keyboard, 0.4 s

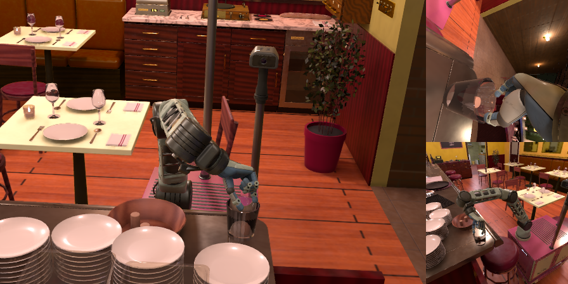R 113 630 1096, 42 82 -38, 70 -2 72, 24, tips 13 15 104, 13 64 105, 5 38 60, -8 34 52, -19 34 48. Camera 727, 2 40 92, 100 -5 0

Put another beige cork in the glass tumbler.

> a36 r19 s7 i1 e14 z5 middle 0 -1 3 ring 0 0 2 little 0 0 1
